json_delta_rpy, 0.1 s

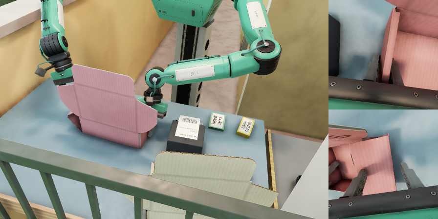R 701 -140 878, 8 41 -91, 15 -91 -40, 70. L 655 131 800, 38 5 -92, 15 -99 1, 19. Base. Camera 1261 472 1461, -71 -32 -62, -45 89 6

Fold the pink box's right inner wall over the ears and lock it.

{"right": {"position": {"x": -1.9, "y": 16.2, "z": -3.0}}}
